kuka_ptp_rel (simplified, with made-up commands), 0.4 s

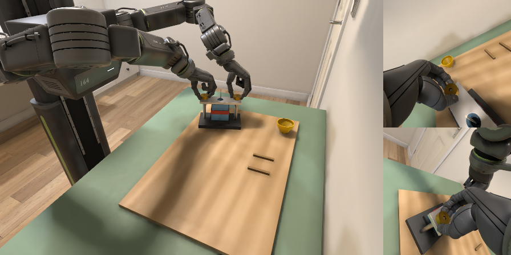R joints 106 9 -110 109 55 -47 75, 447 140 902, 8 8 -99, 69 71 12, 19, tips 11 22 104, 20 55 105, 5 54 105, -8 34 48, -18 34 44. L joints 103 54 -110 114 59 -57 85, 552 181 902, 2 -23 -97, -99 -16 1, 18, tips 15 -24 104, 21 -55 105, 5 -53 104, -9 -34 49, -18 -33 44. Torso joints 631. Base. Camera 736 -519 1261, -38 73 -57, 90 44 -4

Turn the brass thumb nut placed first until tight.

R: GRIP(4.7)
R: SET_thumb({thumb_x 1.1, thumb_y 1.6, thumb_z -0.1})
R: SET_index({index_x -1.0, index_y 0.0, index_z -0.2})
R: SET_ring({ring_x 0.2, ring_y 1.0, ring_z -1.0})
R: SET_little({little_x -0.5, little_y 1.6, little_z -1.3})
L: PTP_REL {A1 -0.34, A2 0.65, A3 0.40, A4 -0.12, A5 0.77, A6 1.32, A7 -2.60}
L: GRIP(2.6)
L: SET_thumb({thumb_x -1.3, thumb_y -0.6, thumb_z -0.6})
L: SET_middle({middle_x 0.7, middle_y -0.6, middle_z 1.4})
